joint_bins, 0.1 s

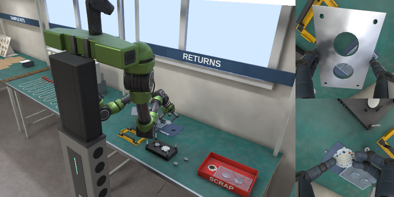R joints -26 13 91 -38 -87 -114, 554 -65 909, 2 0 -100, -72 69 -1, 36, tips 0 -27 129, 12 30 131, -12 23 129. L joints -16 8 102 -32 -85 -129, 544 150 932, 0 -1 -100, 77 64 -1, 121, tips 0 69 146, 12 -69 147, -12 -69 147. Torso joints 698. Base. Camera -677 -916 1862, 68 58 -45, 65 -76 0

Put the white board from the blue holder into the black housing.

124 115 144 128 124 130 44 128 128 128 128 128 128 128 128 128 128 128 128 128 128 128 215 128 128 128 128 128 128 128 128 128 128 128 128 128
